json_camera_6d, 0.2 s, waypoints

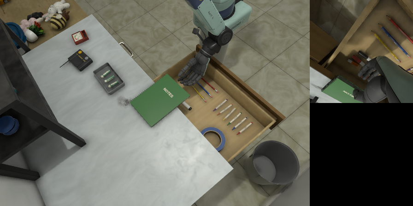R 115 -114 932, -76 63 -14, 16 40 90, 32, tips 15 23 124, 21 70 125, 4 70 126, -12 71 122, -28 73 109. Camera 940, -12 -43 -89
{"arm": {"position": [0.115, -0.114, 0.932], "rotation": [-0.625, -0.666, 0.407, 0.161, 0.401, 0.902], "gripper": 0.032, "thumb": [0.015, 0.023, 0.124], "index": [0.021, 0.070, 0.125], "middle": [0.004, 0.070, 0.126], "ring": [-0.012, 0.071, 0.122], "little": [-0.028, 0.073, 0.109]}}

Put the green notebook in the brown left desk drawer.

{"arm": {"position": [0.112, -0.112, 0.931], "rotation": [-0.624, -0.667, 0.409, 0.161, 0.402, 0.901], "gripper": 0.022, "thumb": [0.016, 0.032, 0.122], "index": [0.021, 0.067, 0.125], "middle": [0.004, 0.067, 0.125], "ring": [-0.012, 0.068, 0.122], "little": [-0.028, 0.070, 0.109]}}
